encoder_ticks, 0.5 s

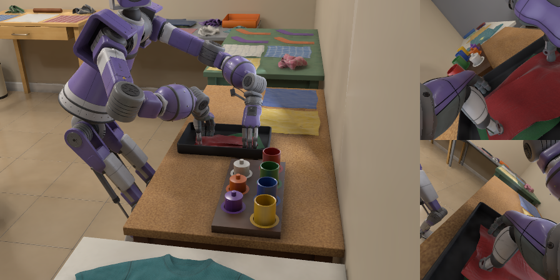R joints 80 62 -81 120 84 -46 -36, 364 -121 822, 1 0 -100, 8 100 0, 60, tips 14 8 124, 21 82 125, 4 85 125, -13 82 122. L joints 93 1 -82 53 94 -53 -48, 538 -142 821, 0 -1 -100, -2 100 -1, 82, tips 15 1 124, 21 -95 125, 4 -96 125, -13 -96 122. Torso joints 425. Base. Camera 665 -1586 1541, -16 88 -44, 99 17 -2
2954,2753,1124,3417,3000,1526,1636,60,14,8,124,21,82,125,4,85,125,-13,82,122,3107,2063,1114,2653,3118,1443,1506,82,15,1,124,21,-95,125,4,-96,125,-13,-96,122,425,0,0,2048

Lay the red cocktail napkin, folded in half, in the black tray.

2939,2741,1122,3437,2921,1547,1745,46,15,11,124,21,81,125,4,83,125,-13,78,122,3105,2063,1116,2651,3120,1444,1502,81,15,-1,125,21,-96,125,4,-95,125,-13,-96,121,425,0,0,2048
